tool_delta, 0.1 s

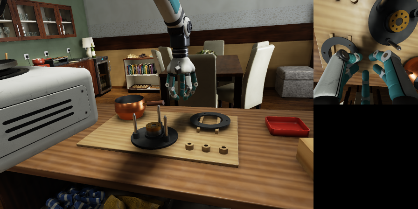R 81 242 800, 0 100 0, -42 0 91, 36, tips 0 -26 147, 24 -8 146, 15 21 146, -15 21 146, -24 -8 146. Base. Camera 393, -2 32 95, 100 7 0

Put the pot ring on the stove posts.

R443481503500500509504t500497500i503499500m502503500r498503500l497498500 B500500500
